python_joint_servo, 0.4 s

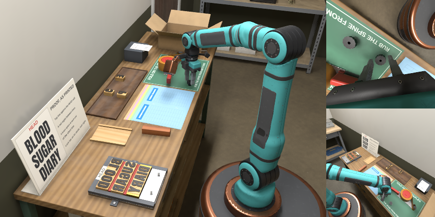R joints 66 -2 116 0 66 -88, 282 -496 31, 0 0 -100, -38 93 1, 42. Camera 662 1046 942, -13 -81 -57, -99 14 2
arm.servo_j([1.151, -0.039, 2.025, -0.001, 1.160, -1.540])
arm.gripper.move(0.042)

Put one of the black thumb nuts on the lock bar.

arm.servo_j([1.151, -0.041, 2.036, -0.003, 1.143, -1.539])
arm.gripper.move(0.018)
